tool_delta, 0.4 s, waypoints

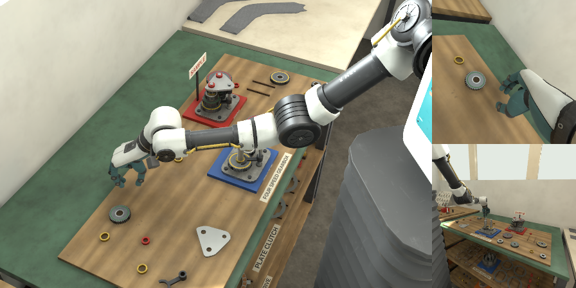R -222 1014 881, 0 100 0, -100 0 4, 27, tips 15 26 124, 24 68 125, 6 68 126, -10 40 66, -21 39 60. Camera 1074, 0 70 71, 100 -1 0

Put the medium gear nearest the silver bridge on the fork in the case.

R574519500500500488501t500500500i501500500m500501500r500500500l500500500
